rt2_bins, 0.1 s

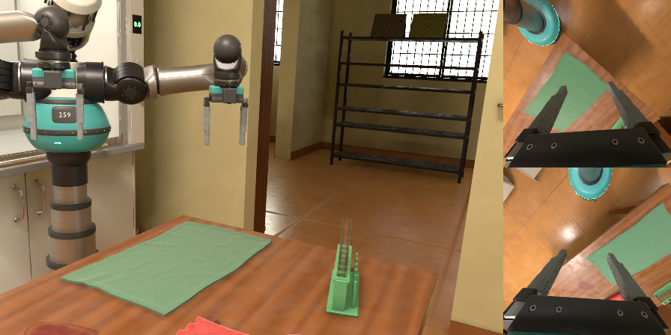R 401 11 1107, 0 0 -100, 0 100 0, 80. L 316 400 1077, 0 0 -100, 0 100 0, 80. Camera 1466 118 1274, -93 29 -22, 29 96 4

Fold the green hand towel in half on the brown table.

0 128 128 128 128 128 128 0 128 128 128 128 128 128 0
